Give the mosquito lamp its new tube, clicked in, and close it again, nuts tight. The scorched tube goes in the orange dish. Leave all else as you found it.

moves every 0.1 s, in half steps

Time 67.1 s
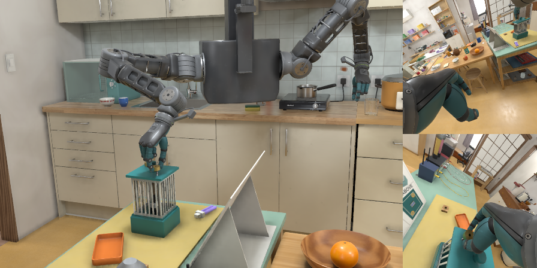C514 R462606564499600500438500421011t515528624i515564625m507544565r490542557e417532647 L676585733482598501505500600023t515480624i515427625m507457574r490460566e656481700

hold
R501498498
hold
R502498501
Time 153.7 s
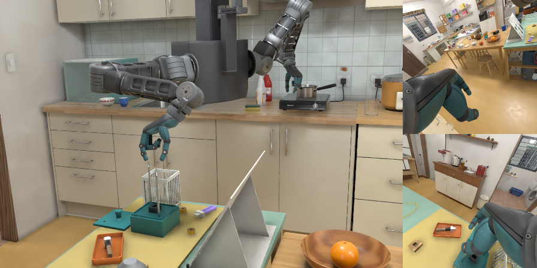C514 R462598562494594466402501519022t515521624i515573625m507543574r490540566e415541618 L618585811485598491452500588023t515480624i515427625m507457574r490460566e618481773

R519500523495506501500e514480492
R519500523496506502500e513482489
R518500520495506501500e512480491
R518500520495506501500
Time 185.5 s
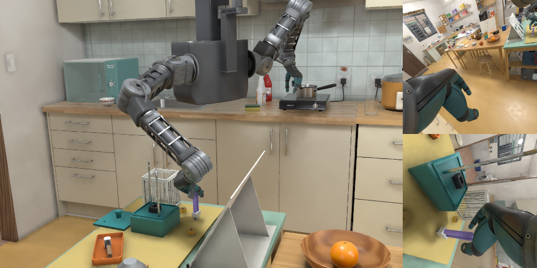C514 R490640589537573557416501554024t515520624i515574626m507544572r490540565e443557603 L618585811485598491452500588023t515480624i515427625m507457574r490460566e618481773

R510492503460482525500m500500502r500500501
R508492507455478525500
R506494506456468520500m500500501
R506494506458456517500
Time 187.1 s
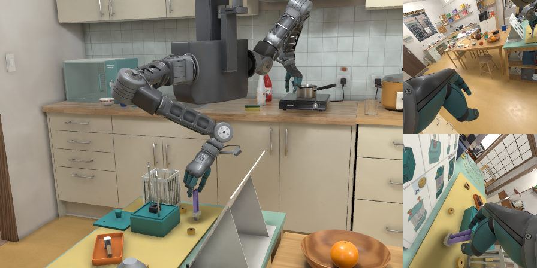C514 R492638590475596516445499417024t515519624i515574626m506544574r490540566e439548603 L618585811485598491452500588023t515480624i515427625m507457574r490460566e618481773

R502500501502480504500
hold
hold
hold
hold
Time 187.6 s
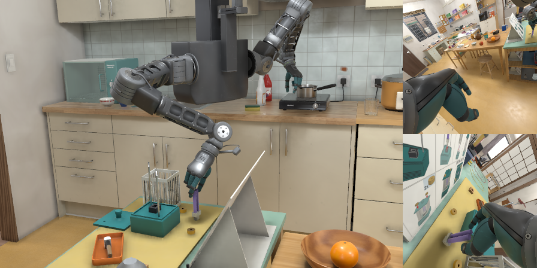C514 R492638590472595514452499412024t515519624i515574626m506544574r490540566e438548603 L618585811485598491452500588023t515480624i515427625m507457574r490460566e618481773

R504500498501502498500
R506502497
hold
R503500499
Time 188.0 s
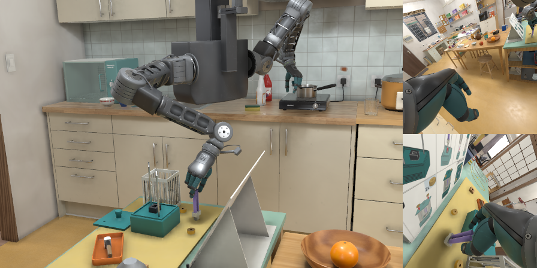C514 R493639589473595515452500413024t515519624i515574626m506544574r490540566e439548603 L618585811485598491452500588023t515480624i515427625m507457574r490460566e618481773

hold
hold
hold
R500502500t500505500i500494500
hold
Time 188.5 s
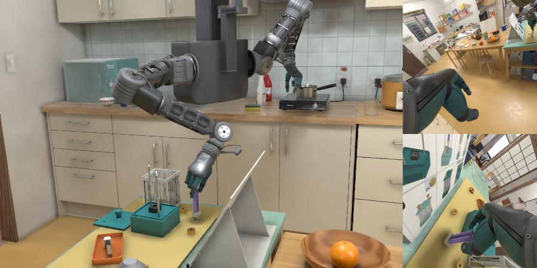C514 R493639589473595515452500413021t515522624i515572626m506544574r490540566e439548603 L618585811485598491452500588023t515480624i515427625m507457574r490460566e618481773

Ri500494500
Rt500504500i500494499
Ri500494499
Rt500504500i500494500
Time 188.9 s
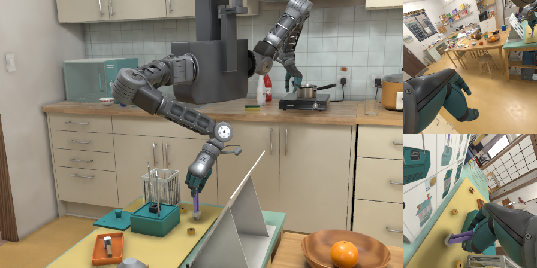C514 R493639589473595515452500413014t515526624i515565625m506544574r490540566e439548603 L618585811485598491452500588023t515480624i515427625m507457574r490460566e618481773

Rt500499500i500501500
Rt500504499i500497499m500500499
Rt500508498i501493498m500500497r500500497
Ri501492498
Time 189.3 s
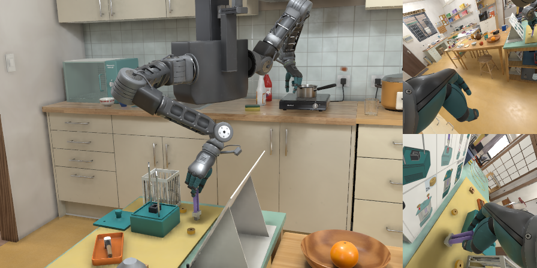C514 R493639589473595515452500413012t515527624i515564625m506544572r490540564e439548603 L618585811485598491452500588023t515480624i515427625m507457574r490460566e618481773

Rt500509498i501492498m500500497r500500497
Rt501509498i501492498m500500497r500500497
Rm500500497
Rt501509498i501491498m500500497r500500497
R500494500m500500497r500501497
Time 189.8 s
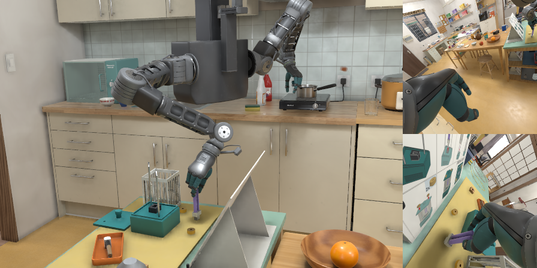C514 R493639589473595515452500413012t515527624i515564625m506544568r490540560e439548603 L618585811485598491452500588023t515480624i515427625m507457574r490460566e618481773

R500466500m500500497e495480501
R500432500t501510498m500500497r500501497e482474508
R501412498
R500412500m500501498r500501498
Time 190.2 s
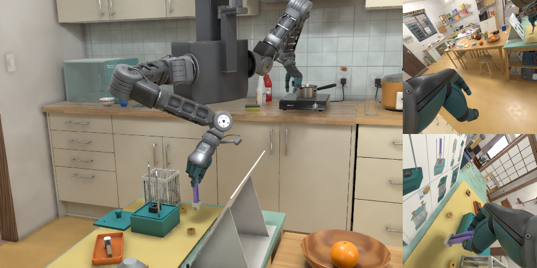C514 R493627589474595515452500413012t515527624i515564625m506544565r490542557e435544605 L618585811485598491452500588023t515480624i515427625m507457574r490460566e618481773

R494414499
R484416495501498498500
R467424490501498494500
R449436484501498487500
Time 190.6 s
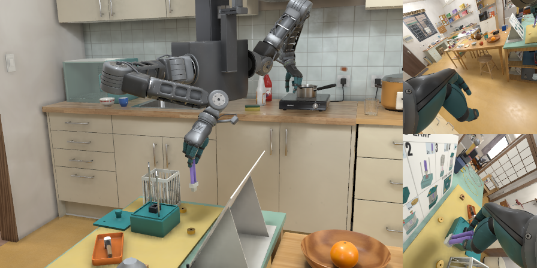C514 R490610588476596515452501412012t515527624i515564625m506545564r490542556e426541610 L618585811485598491452500588023t515480624i515427625m507457574r490460566e618481773

R431454480501496482500
R419472475501496479500
R414488472501496479500
R413496474501496479500
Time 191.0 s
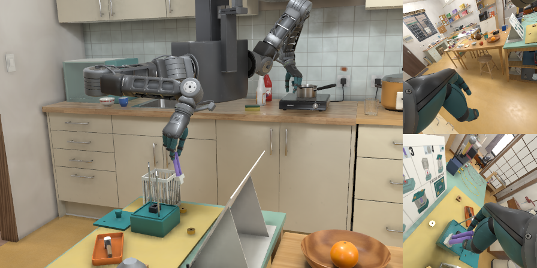C514 R475603584489598515455509411012t515527624i515564625m506545564r490542556e406546629 L618585811485598491452500588023t515480624i515427625m507457574r490460566e618481773

R413498474501498479500e434540612
R411500473500498477500e453540607
R414508472500498477500e465536598
R419518475501498479500e473524584
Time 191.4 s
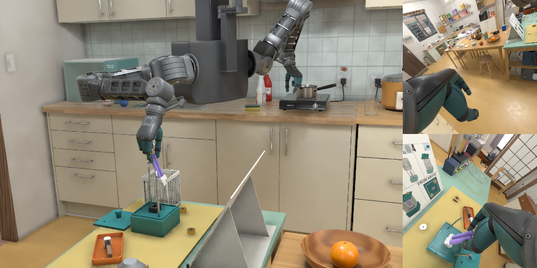C514 R457604578504599516459516410012t515527624i515564625m506545564r490542556e395554651 L618585811485598491452500588023t515480624i515427625m507457574r490460566e618481773

R445544484501500487500e484516555
R470566492500500493500e493506528
R490562497e500504507
R496544500
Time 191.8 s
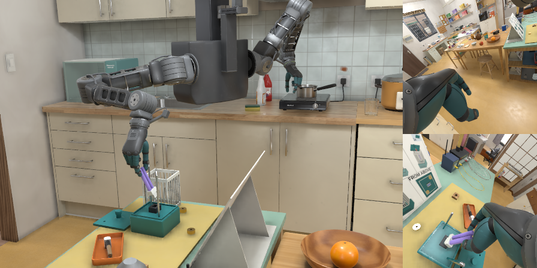C514 R450615576511598516461519410012t515527624i515564625m506545564r490542556e393556658 L618585811485598491452500588023t515480624i515427625m507457574r490460566e618481773

R498524499
R500514500
hold
hold
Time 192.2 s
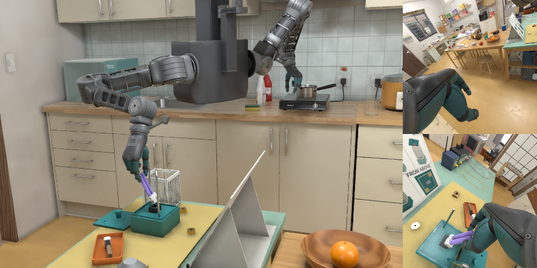C514 R450618576511598516461519410012t515527624i515564625m506545564r490542556e393556658 L618585811485598491452500588023t515480624i515427625m507457574r490460566e618481773

hold
hold
hold
R503502499
R506502497501498503500
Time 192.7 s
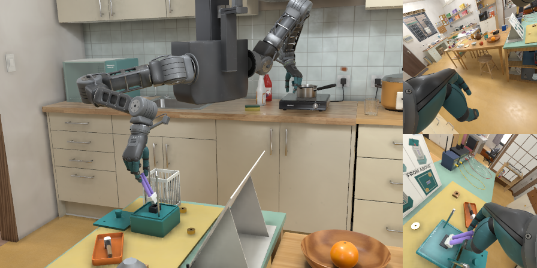C514 R450619576510598516461519410012t515527624i515564625m506545564r490542556e393556658 L618585811485598491452500588023t515480624i515427625m507457574r490460566e618481773

R508502498
R506502497501498503500
R504506498501500503500
R501506498
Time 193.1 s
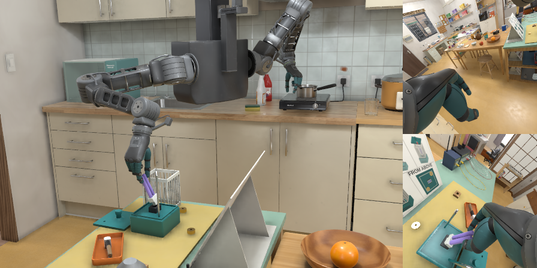C514 R451619575508598517461518410012t515527624i515564625m506545564r490542556e394555655 L618585811485598491452500588023t515480624i515427625m507457574r490460566e618481773

R500504500
hold
hold
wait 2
R500502500
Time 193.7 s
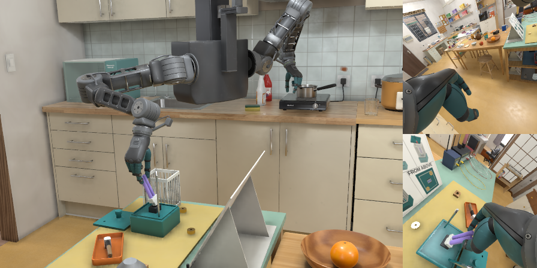C514 R451620575508598516461518410012t515527624i515564625m506545564r490542556e394555655 L618585811485598491452500588023t515480624i515427625m507457574r490460566e618481773

R500504500
R500504500
R498504499
R496504495
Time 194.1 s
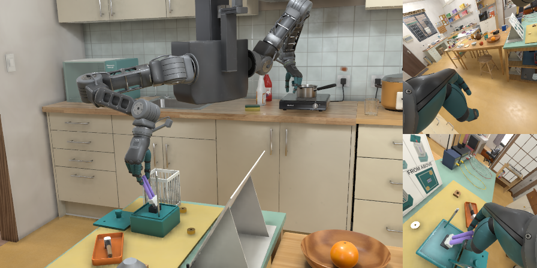C514 R451621575508598517461518410012t515527624i515564625m506545564r490542556e394555655 L618585811485598491452500588023t515480624i515427625m507457574r490460566e618481773

R494502494
R496502500499500502500
R498504503496500502500
hold
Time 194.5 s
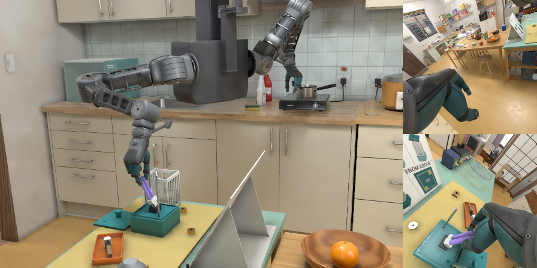C514 R450621575507599515461517409012t515528624i515564625m506545564r490542556e394555655 L618585811485598491452500588023t515480624i515427625m507457574r490460566e618481773

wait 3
Rt502509498m500500499r500501500
hold
hold
R502498501
R502496501499502502500
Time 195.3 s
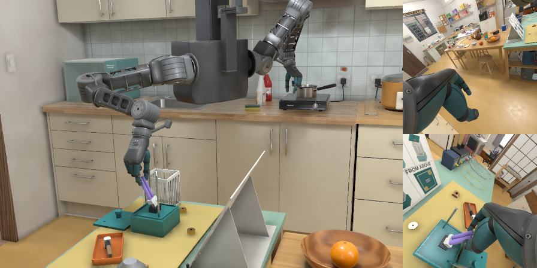C514 R450621575507599515461517410012t515527624i515564625m506545563r490543556e393555655 L618585811485598491452500588023t515480624i515427625m507457574r490460566e618481773

R500498500
R497500498
R496500500
R495500501e499506506
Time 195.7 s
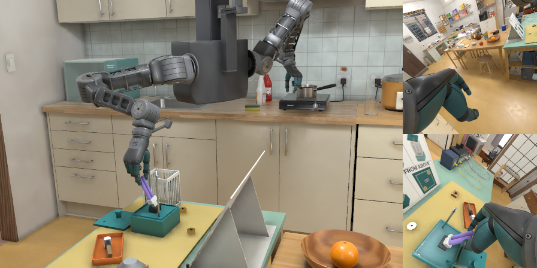C514 R450621575506599515460516410012t515527624i515564625m506545563r490543556e393554655 L618585811485598491452500588023t515480624i515427625m507457574r490460566e618481773

R499500502498500503500e499504502
R503502502499500506500e501502494
hold
hold
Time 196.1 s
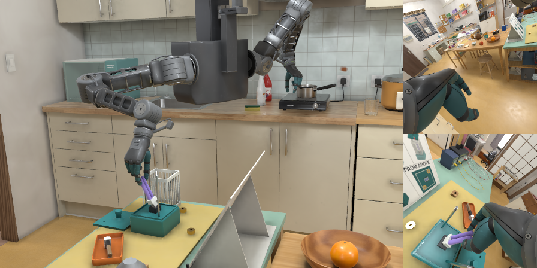C514 R450621575504599514460514410012t515527624i515564625m506545563r490543556e394555655 L618585811485598491452500588023t515480624i515427625m507457574r490460566e618481773

hold
hold
R501500498
hold
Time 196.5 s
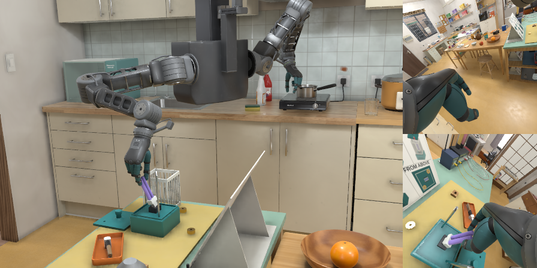C514 R450621575504599514460514410012t515527624i515564625m506545563r490543556e394555655 L618585811485598491452500588023t515480624i515427625m507457574r490460566e618481773

hold
hold
R504498500497498505500
R511498502496496511500
R513498501496496514500
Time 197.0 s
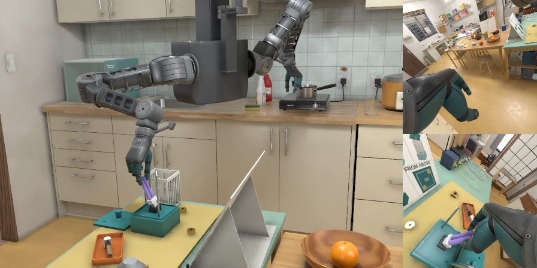C514 R451621575500599513460512409012t515527624i515564625m506545563r490543556e394554653 L618585811485598491452500588023t515480624i515427625m507457574r490460566e618481773

R513498501498498515500t501508498i502490497
R512498503498498515500
R512498503498498515500
R513500501498498515500
